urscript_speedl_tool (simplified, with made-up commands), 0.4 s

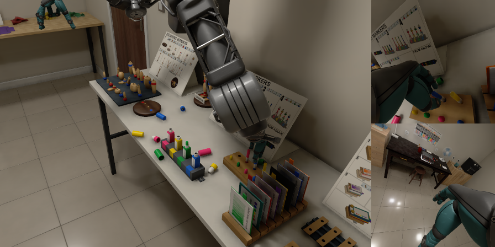R -485 283 1112, 0 100 0, -100 0 -2, 96, tips 15 -12 123, 23 106 124, 6 106 125, -10 40 66. L 274 688 834, -2 100 -3, -46 -3 -89, 19, tips 15 -30 124, 23 -66 125, 6 -62 125, -10 -40 66. Base. Camera 1585, 1 54 84, 100 -1 0

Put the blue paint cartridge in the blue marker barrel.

right: speedl(in_tool([0.000, 0.000, 0.000, 0.00, 0.00, 0.00]), a=5)
right: rq_move(0)
right: set_thumb([0.000, 0.000, 0.000])
right: set_index([0.000, 0.000, 0.000])
right: set_middle([0.000, 0.000, 0.000])
right: set_ring([0.000, 0.000, 0.000])
left: speedl(in_tool([-0.001, 0.001, 0.005, 0.01, 0.01, 0.01]), a=5)
left: rq_move(236)
left: set_thumb([0.000, -0.012, 0.000])
left: set_index([0.000, 0.009, 0.000])
left: set_middle([0.000, 0.016, 0.000])
left: set_ring([0.000, 0.000, 0.000])
set_base([0.000, 0.000, 0.000])
